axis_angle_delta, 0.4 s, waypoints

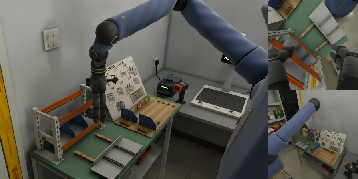R 724 64 215, 3 0 -100, -69 72 -2, 117, tips 0 -71 177, 15 69 178, -15 69 178. Base. Camera 150 787 769, 43 -79 -44, -86 -50 6

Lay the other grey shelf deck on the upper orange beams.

position: -8.1 0.5 -8.0; rotation: 0.04 0.06 -1.00 28.7; gripper: 11.8; thumb: 0.0 0.0 0.0; index: 0.0 0.0 0.0; middle: 0.0 0.0 0.0
base: 0.0 0.0 0.0
